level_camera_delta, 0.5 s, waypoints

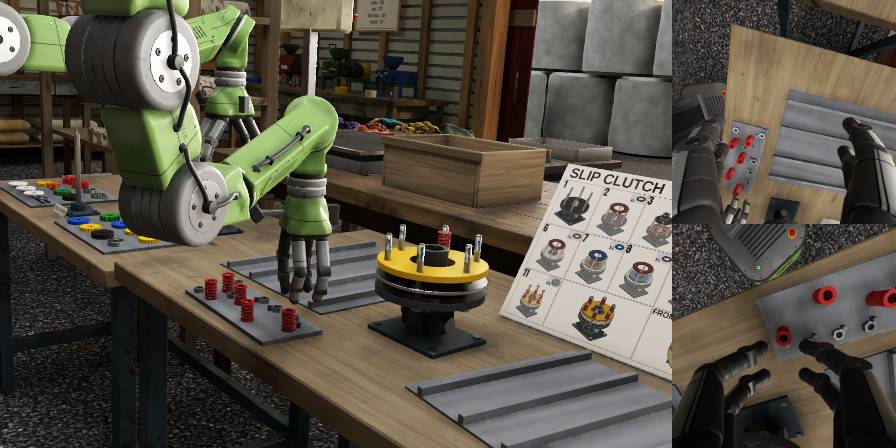R -34 356 1107, 0 100 0, -32 0 95, 34, tips 18 -25 146, 18 25 146, -18 25 147, -18 -24 146. L -198 216 1434, 0 100 0, 65 0 76, 126, tips 19 74 147, 18 -74 147, -18 -74 146, -18 74 147. Base. Camera 1250, 1 22 98, 100 -6 0

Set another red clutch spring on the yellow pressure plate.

R504539499500499499501t500501500i500499500m500500500r500500500 L499500500t500499501i500501500m500500500r500501499 B500500500
